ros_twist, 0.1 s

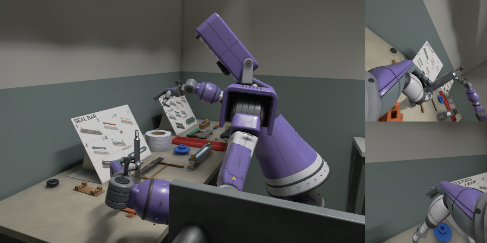R 610 -489 256, 64 28 -71, 60 -76 25, 96, tips 15 -12 123, 24 105 124, 6 106 125, -10 40 66. L 434 292 174, -28 -96 -3, -96 28 3, 13, tips 15 -28 124, 23 -57 126, 5 -57 125, -11 -43 56. Base. Camera 58 1175 533, 23 -95 -22, -97 -24 2

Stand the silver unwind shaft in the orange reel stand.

right_twist: {linear: {x: 0.000, y: 0.000, z: 0.000}, angular: {x: 0.00, y: 0.00, z: 0.00}}
right_gripper: {position: 0.096}
right_thumb: {thumb_x: 0.000, thumb_y: 0.000, thumb_z: 0.000}
right_index: {index_x: 0.000, index_y: 0.000, index_z: 0.000}
right_middle: {middle_x: 0.000, middle_y: 0.000, middle_z: 0.000}
right_ring: {ring_x: 0.000, ring_y: 0.000, ring_z: 0.000}
left_twist: {linear: {x: -0.028, y: 0.000, z: -0.078}, angular: {x: -0.07, y: -0.10, z: -0.09}}
left_gripper: {position: 0.000}
left_thumb: {thumb_x: 0.000, thumb_y: 0.000, thumb_z: 0.000}
left_index: {index_x: 0.000, index_y: 0.000, index_z: 0.000}
left_middle: {middle_x: 0.000, middle_y: 0.000, middle_z: 0.000}
left_ring: {ring_x: 0.000, ring_y: 0.000, ring_z: 0.000}
cmd_vel: {linear: {x: 0.000, y: 0.000}, angular: {z: 0.00}}
